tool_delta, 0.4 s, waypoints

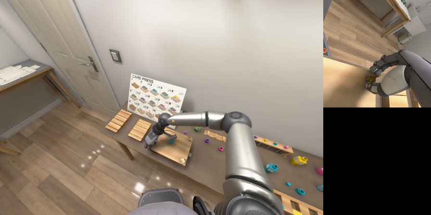R -55 626 250, 1 100 0, -83 1 -56, 20, tips 10 23 104, 20 55 105, 6 56 105, -8 34 56. Base. Head -5 49. Camera 1494, 0 75 66, 100 0 0

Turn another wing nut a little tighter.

R498500463499500434499t507500501i500500500m499499500r500500500 B500500500
